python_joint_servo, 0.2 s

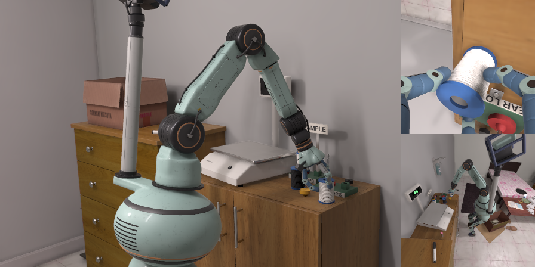R joints 16 28 119 -72 14 -14, 453 -204 864, 26 -35 -90, 41 89 -22, 48, tips 0 -32 146, 25 14 146, -31 18 146. Torso joints 263. Base. Camera -1002 -1201 1405, 65 74 -19, 75 -67 -4
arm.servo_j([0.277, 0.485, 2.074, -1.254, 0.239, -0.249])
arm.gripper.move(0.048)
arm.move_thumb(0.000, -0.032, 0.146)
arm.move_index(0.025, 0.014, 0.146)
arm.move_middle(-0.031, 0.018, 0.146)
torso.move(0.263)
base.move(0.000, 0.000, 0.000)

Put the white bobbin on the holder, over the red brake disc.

arm.servo_j([0.278, 0.456, 2.077, -1.159, 0.248, -0.347])
arm.gripper.move(0.034)
arm.move_thumb(0.000, -0.016, 0.140)
arm.move_index(0.008, 0.004, 0.137)
arm.move_middle(-0.011, 0.005, 0.138)
